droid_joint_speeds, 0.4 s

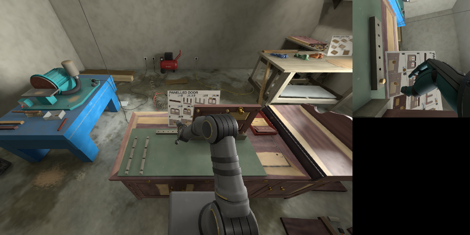R joints -5 46 14 106 26 -39 -64, 605 113 132, 50 -36 -78, 80 53 27, 16, tips 13 20 105, 13 59 105, 6 37 62. Torso joints 581. Base. Head 0 45. Camera 21 159 806, 71 0 -71, 0 -100 0

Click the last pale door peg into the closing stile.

[-0.18, 0.34, -0.26, -0.52, -0.08, 0.58, -0.45, 0.81, 0.000, 0.000, 0.000, 0.000, 0.000, 0.000, 0.000, 0.000, 0.000, 0.000, 0.000, 0.000, 0.000, 0.00, 0.00]
